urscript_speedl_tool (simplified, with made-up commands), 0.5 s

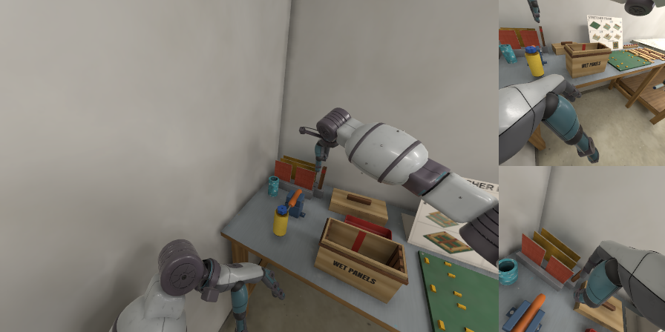R 311 410 705, -1 100 -1, 45 1 89, 16, tips 21 33 153, 23 83 155, 9 54 93. L 31 547 202, 38 82 -42, -67 -7 -74, 119, tips 21 14 152, 30 -130 154, 6 -130 154. Base. Camera 645, 0 51 86, 100 0 0

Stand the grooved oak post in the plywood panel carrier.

right: speedl(in_tool([-0.042, 0.169, 0.023, 0.00, 0.01, 0.23]), a=5)
right: rq_move(221)
right: set_thumb([0.000, 0.000, 0.000])
right: set_index([0.000, 0.000, 0.000])
right: set_middle([0.000, 0.000, 0.000])
left: speedl(in_tool([0.000, 0.000, 0.000, 0.00, 0.00, 0.00]), a=5)
left: rq_move(0)
left: set_thumb([0.000, 0.000, 0.000])
left: set_index([0.000, 0.000, 0.000])
left: set_middle([0.000, 0.000, 0.000])
set_base([0.000, 0.000, 0.000])
